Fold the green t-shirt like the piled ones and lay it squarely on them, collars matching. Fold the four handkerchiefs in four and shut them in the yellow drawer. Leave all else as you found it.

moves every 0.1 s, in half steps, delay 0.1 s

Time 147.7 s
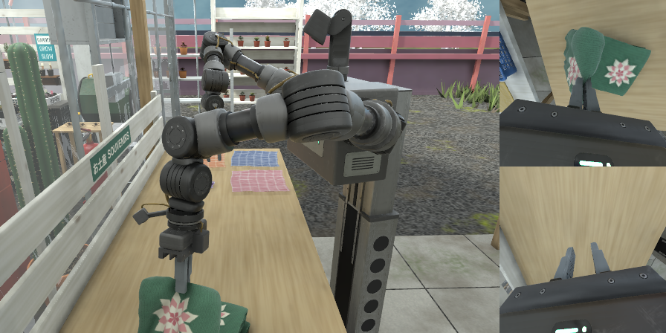C520 R465612572500600500596500528031e463513626 L465616396494598480529521594004e523525394

hold
hold
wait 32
L502504505496500502500
L504508514494500501500
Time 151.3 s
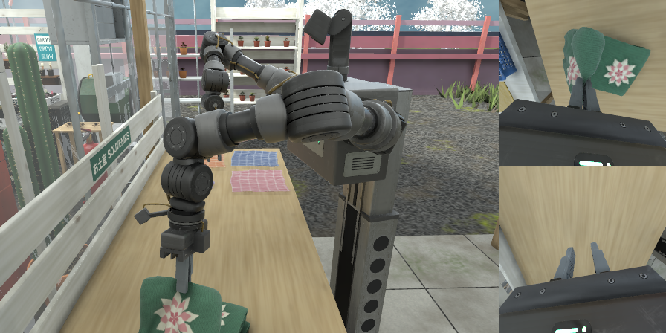C520 R465612572500600500596500528031e463513626 L465616396494598480528521593004e523525394

L505514522490502502500
L507518525488500503500
L510522526487500506500
L510522526486500504500
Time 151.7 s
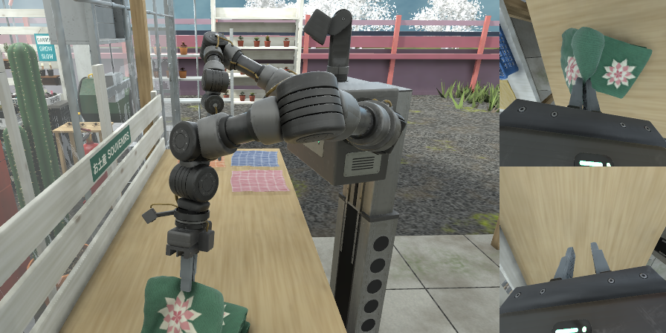C520 R465612572500600500596500528031e463513626 L466620401492596472528529591004e520526396

L510522526486500504500
L508522527486500504500
L508524527486500504500
L510524526486500504500
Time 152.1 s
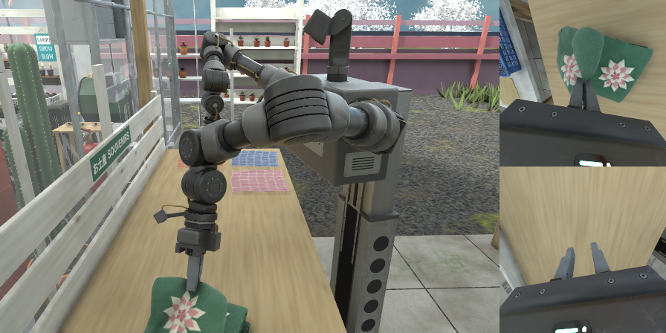C520 R465612572500600500596500528031e463513626 L468625406489592463527539588004e515528400

L509524525486502504500
L509526525488500503500e467510530
L509528525489500505500e466512533
L507526525489500505500
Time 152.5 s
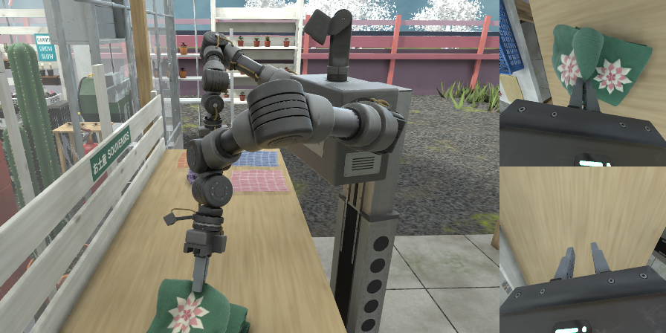C520 R465612572500600500596500528031e463513626 L470630411486588455526547584004e508531406

L507526525488500503500
L509526525488500503500e461514546
L508526523486500504500e456508559
L508528523486500504500e457514561
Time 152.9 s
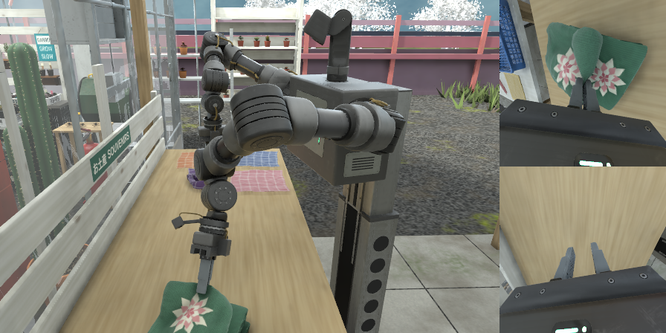C520 R465612572500600500596500528031e463513626 L471636416484584448525555580004e500534415

L508528523486500504500e460526557
L508528523488500503500e463524560
L508528523488500503500e463518569
L507526521488500503500e468524565
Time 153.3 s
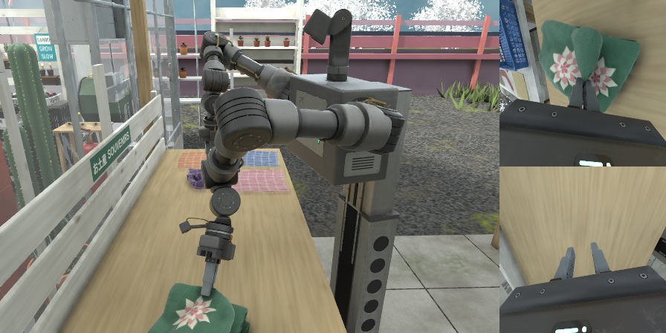C520 R465612572500600500596500528031e463513626 L473642421482578441524562575004e492539428

L506522517489500505500e476528548
L504516514493500503500e483526536
L502508505
L501502502498500501500
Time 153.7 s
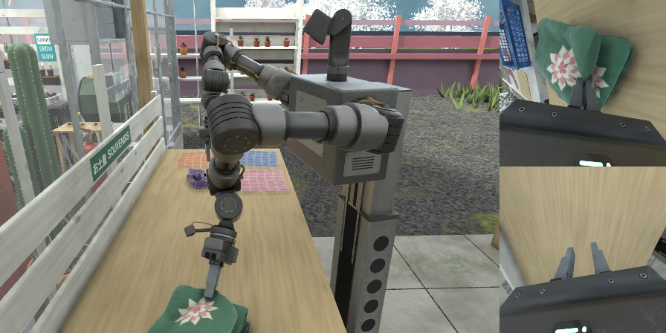C520 R465612572500600500596500528031e463513626 L473645424480575436522567571004e488543436

hold
hold
L500500500
hold
hold
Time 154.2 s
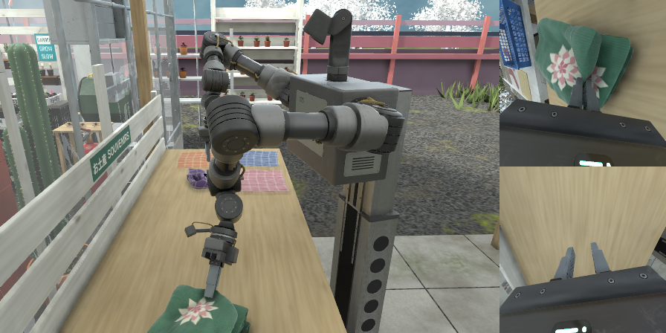C520 R465612572500600500596500528031e463513626 L473645424480574436522567571004e488543436

hold
hold
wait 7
L504506505494500501500
L507512510488500503500e483518549
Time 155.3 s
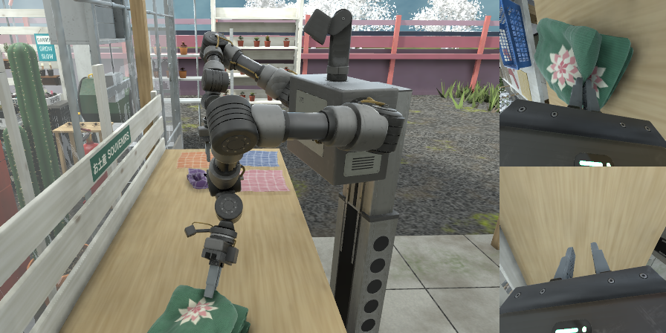C520 R465612572500600500596500528031e463513626 L474645424480574435522568570004e487544437

L506514513486500504500
L502512514486500504500
L502514514488500503500
L501514513492500501500
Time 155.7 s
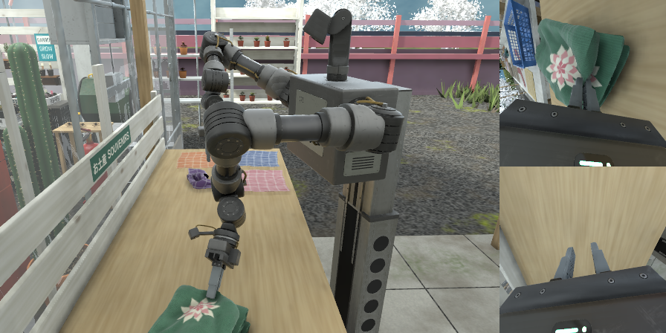C520 R465612572500600500596500528031e463513626 L474648427478567429520574564004e484550448

hold
L499502503498500501522
hold
hold
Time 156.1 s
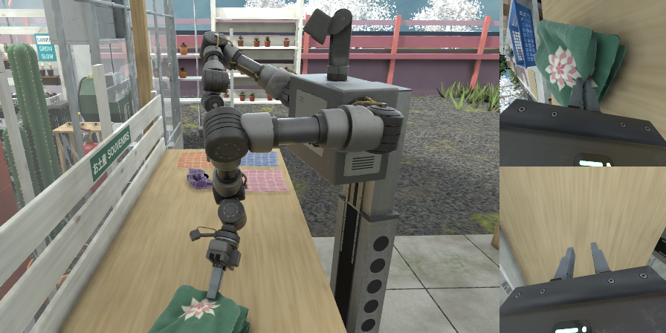C520 R465612572500600500596500528031e463513626 L474650428478565428520576562018e484552450

hold
hold
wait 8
L509496509504500498500
L516492521510500498500e500472504
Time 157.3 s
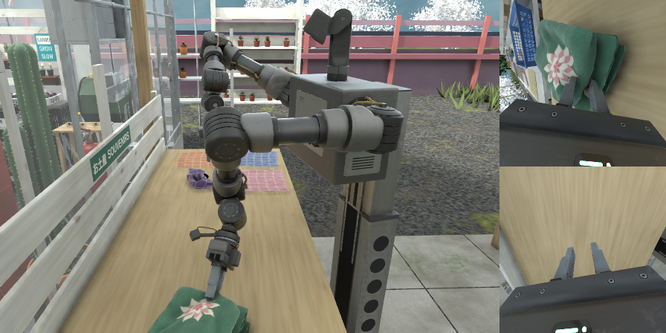C520 R465612572500600500596500528031e463513626 L474649428478566428520576563026e484552450

L518482536518500496500e503450497
L516474541525500493504e510436478
L511466534531500491500
L505460522533500490509
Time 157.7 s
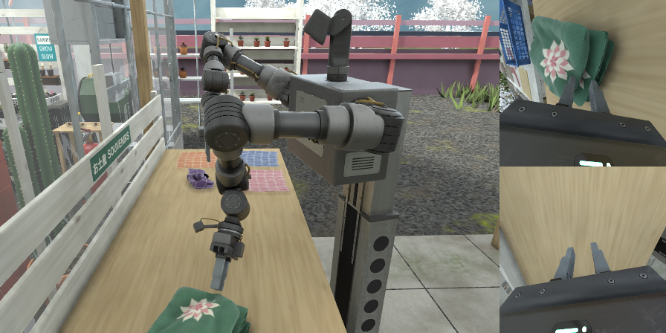C520 R465613573500600500596500528031e463513626 L478645435481576438522565572030e486540446

L498456510530500489500
L487450501531500491508
L479442498531500491500
L474436496531500491510e563458400
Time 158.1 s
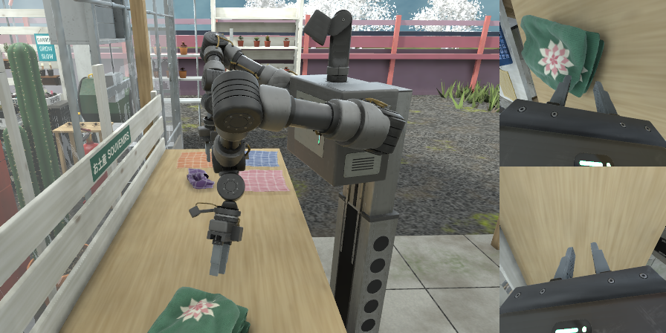C520 R465612572500600500596500528031e463513626 L476636437486589456526546585045e495526428

L470434492529500491500
L469436485527500492515
L465440481525500491500
L463442477521500493514
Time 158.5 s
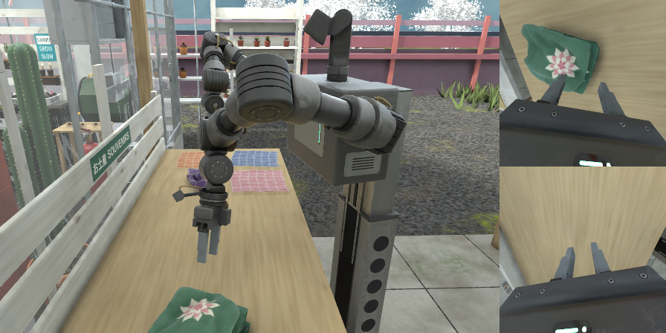C520 R465612572500600500596500528031e463513626 L470622435492596475529526592070e507519413

L459446472517500494500
L457450469515500495512
L458454464514500496500
L457454462512500497510
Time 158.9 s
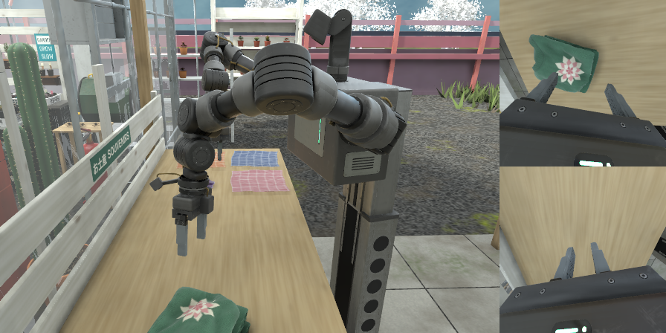C520 R465612572500600500596500528031e463513626 L462611429496599487530513595095e512516409

L455454463512500497500
L455456463512500497505
L465464470509500496500
L474474477505500498500
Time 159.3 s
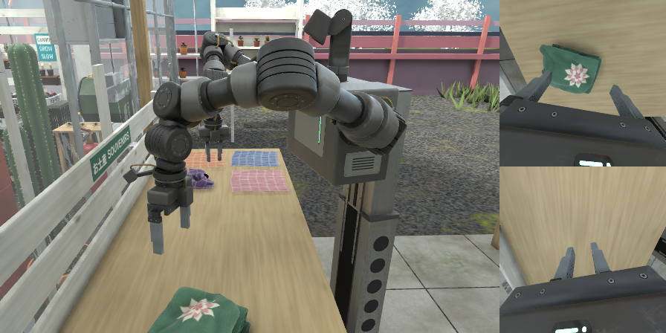C520 R465612572500600500596500528031e463513626 L453602421498600496530504595110e512514411

L486486489
hold
hold
hold
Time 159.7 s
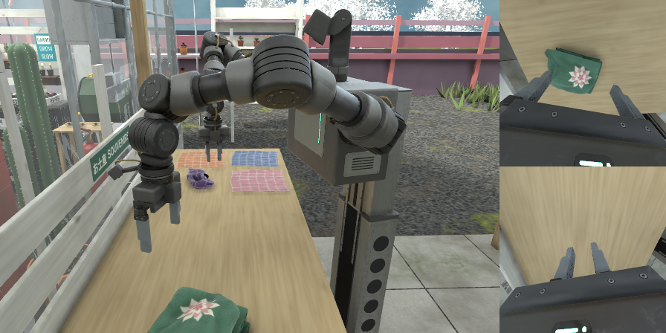C520 R465612572500600500596500528031e463513626 L450600419499600498530502595110e511514412

L504508498500492500500
L508518494500482500500
L516528491500472500500
L519532489502466499496
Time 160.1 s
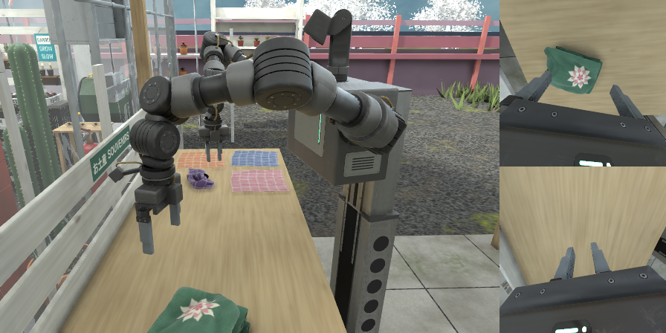C520 R465612572500600500596500528031e463513626 L451602418499600498522502598110e511516409

L522536490502464499500
L522536490501462502495
L522536490501462502500e513520475
L519534489500460500500
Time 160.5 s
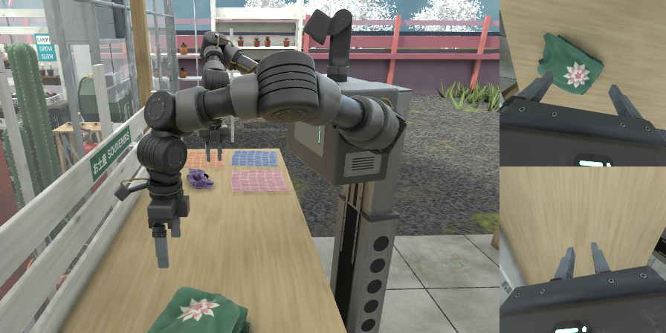C520 R465612572500600500596500528031e463513626 L456609416500600498496502600105e514521404

L520534491500462500500
L520534491500462500496
L518532492501462502500
L516532493502462499500
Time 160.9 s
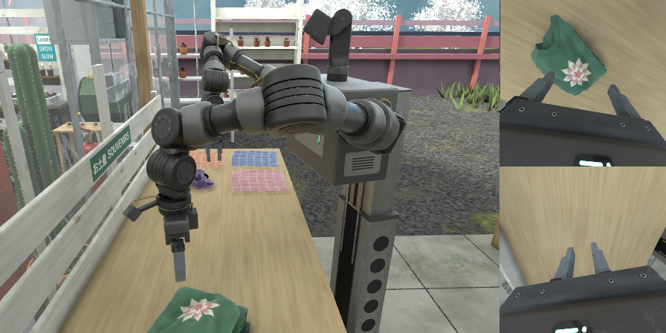C520 R465612572500600500596500528031e463513626 L460616414500600498468501595101e516526400

L516530493502462499500
L516528493500462500497
L515528493500462500500
L515528493500462500500
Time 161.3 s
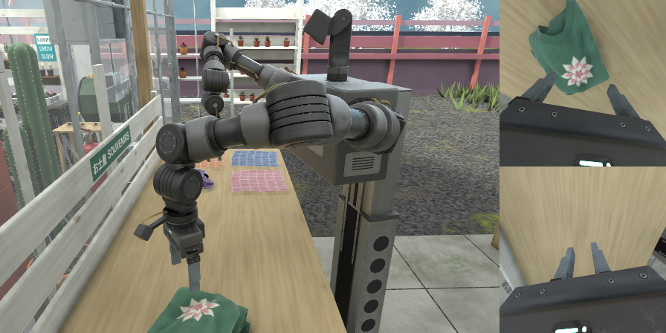C520 R465612572500600500596500528031e463513626 L463623413500600499443501582098e518531396

L512526492501462502500
L513524494501462502497
L511524495500462500500
L509522496500462500500
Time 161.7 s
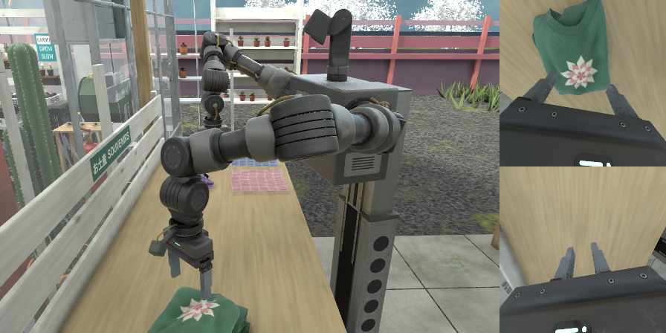C520 R465612572500600500596500528031e463513626 L466628412500600500423500564095e519536393

L505520498500462500500e504514494
L505520498500464500497e501510497
L505522498502464499500
L504526500502468499500
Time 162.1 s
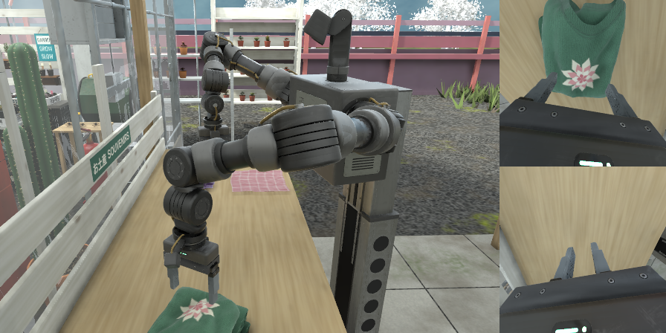C520 R465612572500600500596500528031e463513626 L467633411500600500409500541092e520539393

L504544498500480500500
L504562498
L504560498
L502544499501500502500
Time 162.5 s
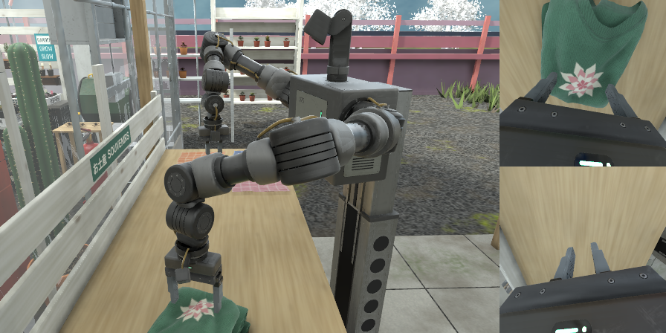C520 R465612572500600500596500528031e463513626 L468643411500600500404500529092e518546392

L503522501
hold
L500500500
L500500500
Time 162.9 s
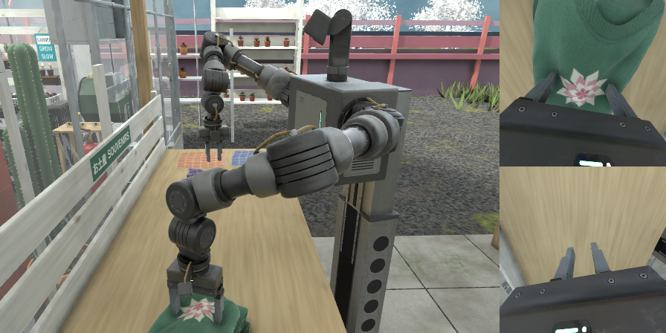C520 R465612572500600500596500528031e463513626 L468647411500600500404500529092e519548392

hold
hold
L500504500
L500508500499500498500
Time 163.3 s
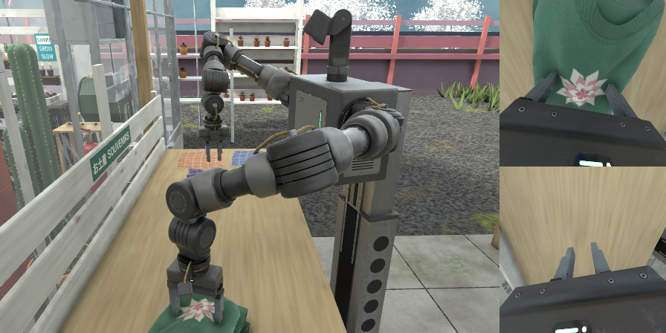C520 R465612572500600500596500528031e463513626 L468647411500600500404500529092e519548392

L500512500
L500512500
L500512500
L500512500
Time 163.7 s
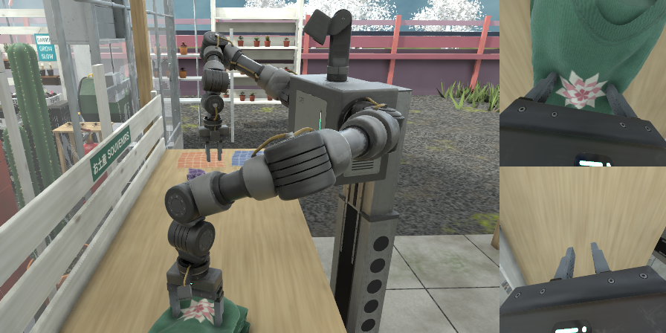C520 R465612572500600500596500528031e463513626 L468649411501600500404501529092e518550393

L500512500
L500514500
L500514500
L500496500
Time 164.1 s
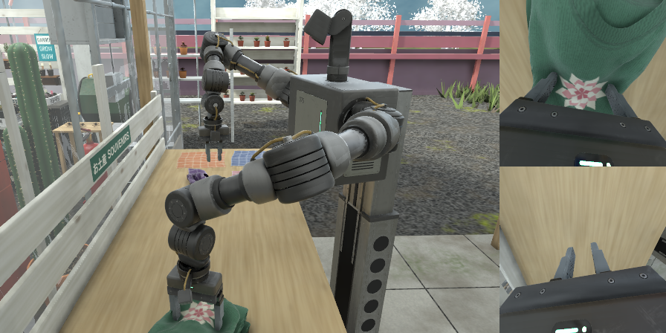C520 R465612572500600500596500528031e463513626 L468652411501600500404501529092e517551393

hold
hold
hold
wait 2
L502502504
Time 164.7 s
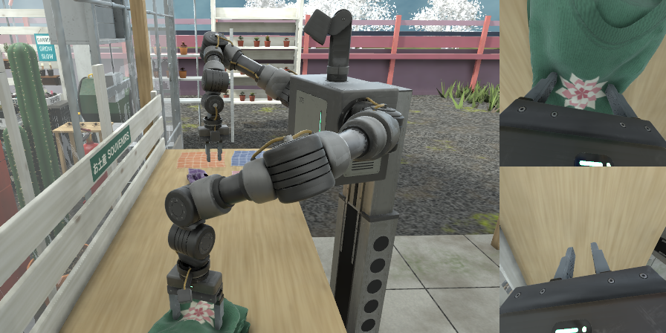C520 R465612572500600500596500528031e463513626 L468651411501600500404501529092e517550393

L505502506501502502500
L506502508
L506500508
L504500509
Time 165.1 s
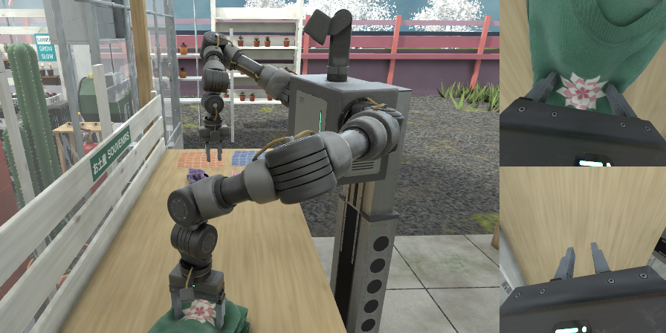C520 R465612572500600500596500528031e463513626 L469651412500600500405500530092e518551392

L505500511
L505502511
L506502508
L503500507
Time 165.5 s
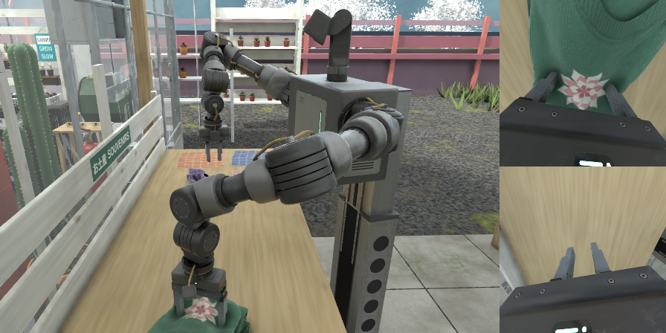C520 R465612572500600500596500528031e463513626 L470651414500600500405500530092e518551392

L502500505
hold
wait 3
L500498500
L500484500500498500500
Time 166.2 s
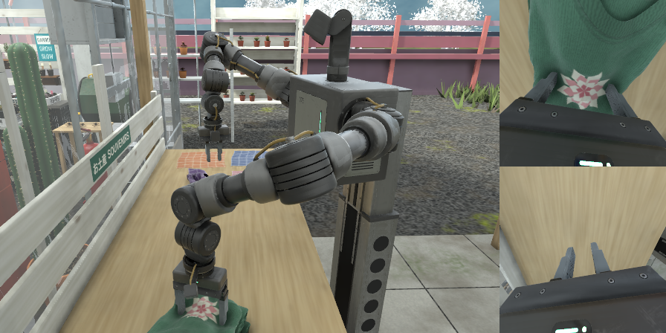C520 R465612572500600500596500528031e463513626 L470651415500600500405500530092e518551392

L500466500
L500444500
L501430497500500500504
L498424490
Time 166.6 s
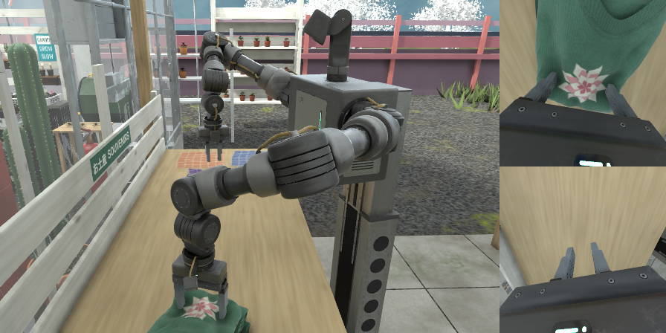C520 R465612572500600500596500528031e463513626 L470643415499600500404499529092e520545391

L494426481499500498505
L487432466e511458500
L484440455500498500503e508458503
L483444446e508462503
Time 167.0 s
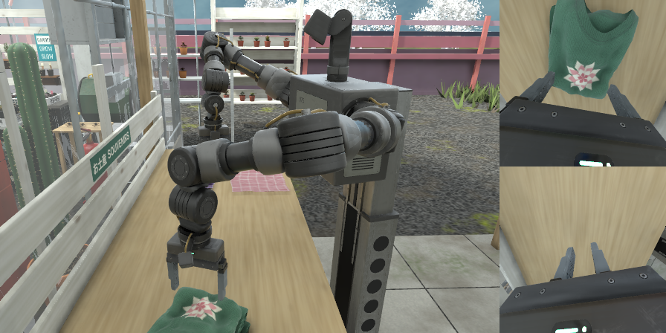C520 R465612572500600500596500528031e463513626 L468628409500600500404500529103e523536391

L482446445500500500503e504470505
L480448445
L481448443500500500503
L479448444
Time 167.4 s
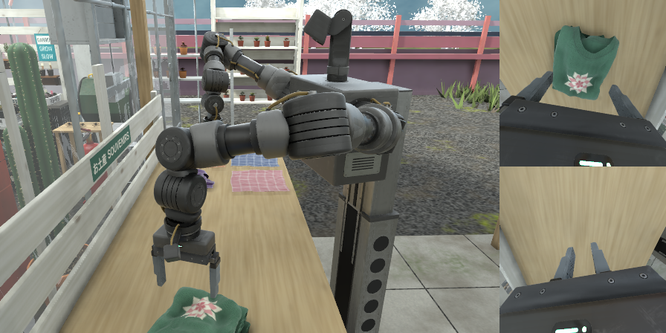C520 R465612572500600500596500528031e463513626 L465617398500600500404500529109e523531392

L480450445e486466522
L484458455e485464524
L489470466e487476519
L494484481e491496509
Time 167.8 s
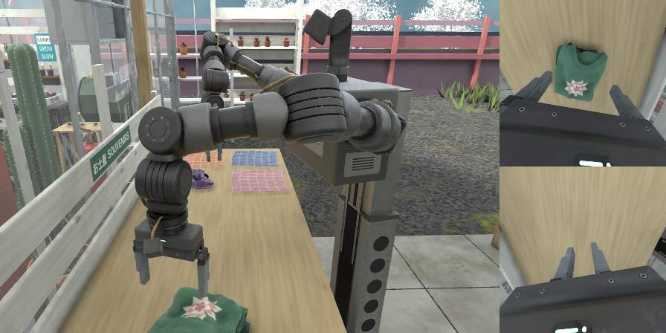C520 R465612572500600500596500528031e463513626 L461608388500600501404500529109e521525396

Le496502502
hold
hold
hold
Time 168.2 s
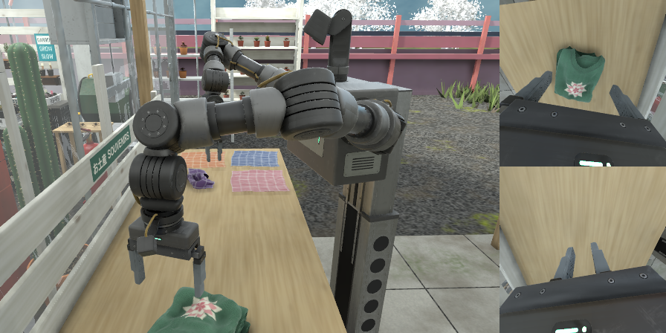C520 R465612572500600500596500528031e463513626 L460606386500600500404500529109e520525396

L504514509500500500496
L506530517500500500485
L509552525
L512564532500502500488
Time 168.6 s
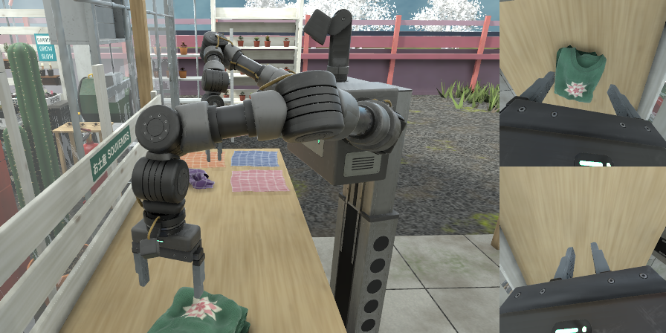C520 R465612572500600500596500528031e463513626 L461610388500600500404500529094e521528395

L514572536
L512570536500500500484
L511572534
L510574528500500500494
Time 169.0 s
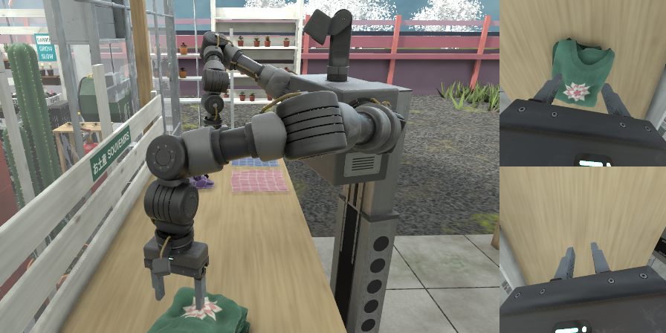C520 R465612572500600500596500528031e463513626 L464625396500600500404500529066e521536392

L508578518e489538500
L503576512
L503564507
L502546504
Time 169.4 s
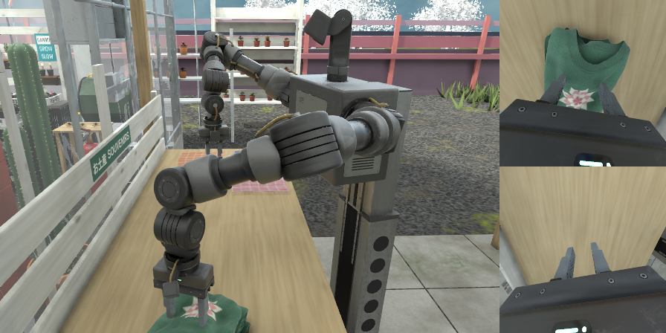C520 R465612572500600500596500528031e463513626 L465641399500600500404500530062e519544392

L501524502
hold
L500500500
hold
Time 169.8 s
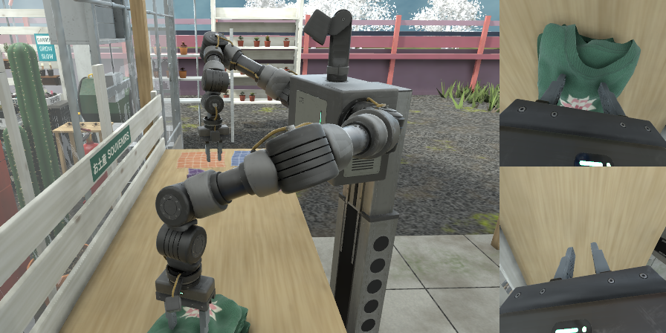C520 R465612572500600500596500528031e463513626 L465645399500600500404500530062e518546393

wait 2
L500502500
L500506500
L499510503
L498510501
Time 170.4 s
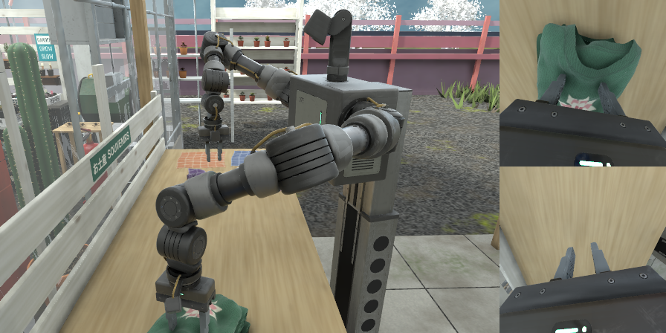C520 R465612572500600500596500528031e463513626 L465646400500600500404500530062e518547393

L498512501
L500512500
L501512502
L500510500
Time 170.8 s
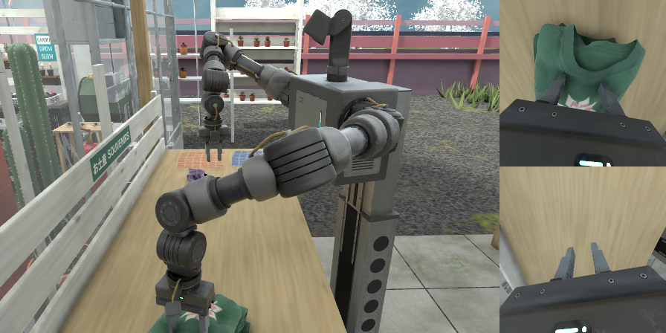C520 R465612572500600500596500528031e463513626 L465649400500600500404500530062e518548393

L500510500
L500510500
L502510499
L502508499
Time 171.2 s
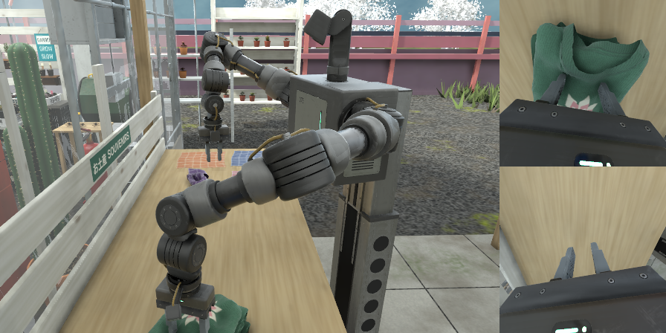C520 R465612572500600500596500528031e463513626 L465651400500600500404500530062e517550393

hold
hold
L500482500
L501460502
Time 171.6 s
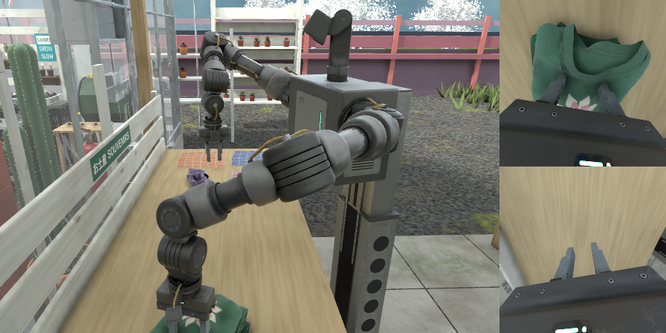C520 R465612572500600500596500528031e463513626 L465650400500600500404500530062e518549393

L500434504
L501420508500502500500
L501432508499512498500
L501456508498522496504
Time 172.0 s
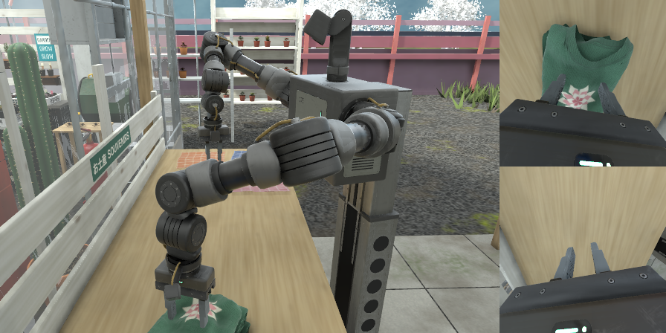C520 R465612572500600500596500528031e463513626 L465636401500600500405500533062e520541392

L501478508498530496500e490472513
L501490506498534496506e491482510
L501496506500536496500e490488511
L503496507500538496500
